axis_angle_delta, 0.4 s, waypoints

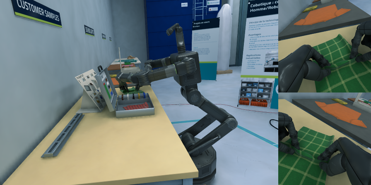R 439 -227 817, 38 6 -92, 37 -92 9, 0, tips 15 35 123, 27 47 125, 6 52 124, -10 40 58, -22 40 53. L 534 -188 818, -32 -23 -92, -37 92 -10, 2, tips 17 -36 125, 24 -51 126, 6 -54 125, -10 -40 65, -21 -39 59. Base. Camera 394 1469 1245, 2 -96 -26, -100 0 -7

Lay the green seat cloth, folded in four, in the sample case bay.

right position: 0.0 -0.1 2.4; rotation: 0.88 0.48 -0.02 1.3; thumb: 0.3 2.5 -1.0; index: -0.8 -1.3 -0.6; middle: -0.1 -1.1 -0.5; ring: 0.0 0.1 -0.2; little: 0.0 0.1 -0.2
left position: 0.0 0.1 2.3; rotation: 0.96 0.26 -0.07 1.0; gripper: 0.0; thumb: 0.2 -2.9 -1.3; index: -0.4 1.5 -0.7; middle: -0.1 1.2 -0.6; ring: 0.0 0.0 -0.4; little: 0.1 -0.1 -0.4
base: 0.0 0.0 0.0
